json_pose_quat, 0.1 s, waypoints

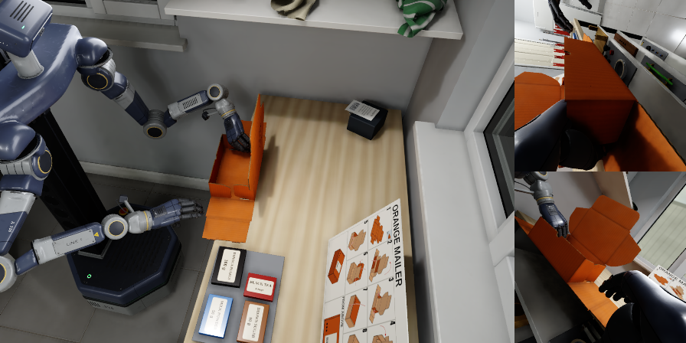R 473 -129 838, 44 36 -82, 65 50 57, 84, tips 15 -3 124, 21 96 126, 4 96 126, -12 97 122, -28 96 107. L 592 224 819, 65 4 -76, -10 99 -3, 0, tips 13 -42 123, 20 -54 125, 5 -55 125, -12 -55 121, -27 -57 109. Base. Camera 854 -754 1872, -15 63 -76, 98 21 -1
{"right": {"position": [0.473, -0.129, 0.838], "rotation": [0.126, 0.420, 0.857, 0.270], "gripper": 0.084, "thumb": [0.015, -0.003, 0.124], "index": [0.021, 0.096, 0.126], "middle": [0.004, 0.096, 0.126], "ring": [-0.012, 0.097, 0.122], "little": [-0.028, 0.096, 0.107]}, "left": {"position": [0.592, 0.224, 0.819], "rotation": [0.345, -0.051, 0.937, 0.001], "gripper": 0.000, "thumb": [0.013, -0.042, 0.123], "index": [0.020, -0.054, 0.125], "middle": [0.005, -0.055, 0.125], "ring": [-0.012, -0.055, 0.121], "little": [-0.027, -0.057, 0.109]}, "base": [0.000, 0.000, 0.000]}

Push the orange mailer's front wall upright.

{"right": {"position": [0.465, -0.188, 0.776], "rotation": [0.126, 0.370, 0.869, 0.304], "gripper": 0.088, "thumb": [0.015, -0.004, 0.124], "index": [0.021, 0.098, 0.126], "middle": [0.004, 0.098, 0.126], "ring": [-0.012, 0.099, 0.122], "little": [-0.028, 0.098, 0.105]}, "left": {"position": [0.589, 0.225, 0.803], "rotation": [0.341, -0.048, 0.939, 0.003], "thumb": [0.017, -0.061, 0.116], "index": [0.020, -0.045, 0.122], "middle": [0.005, -0.052, 0.123], "ring": [-0.012, -0.054, 0.121], "little": [-0.028, -0.056, 0.109]}}
